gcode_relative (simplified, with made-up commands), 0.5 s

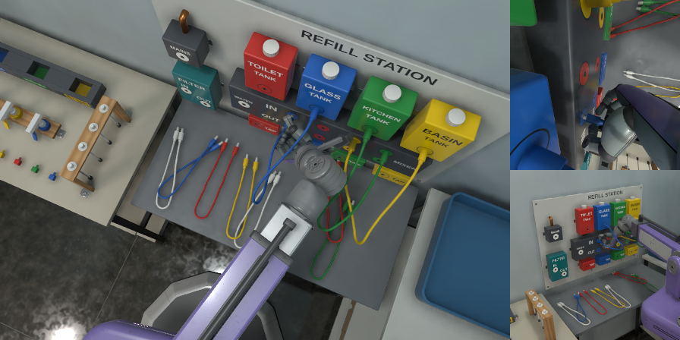R 690 -110 1048, 72 68 -14, -3 -17 -98, 5, tips 18 31 104, 18 65 105, 6 36 87, -9 32 78, -18 32 71. Base. Camera 308 -129 2017, 25 6 -97, 23 -97 -1

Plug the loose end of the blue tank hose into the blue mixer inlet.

G91 G1 X0.0 Y0.0 Z0.0 A0.0 B0.0 C0.0 S0.0
M100 (thumb) 0.0 0.6 0.1
M100 (index) 1.1 -8.0 -0.7
M100 (little) -1.1 -0.7 -1.3
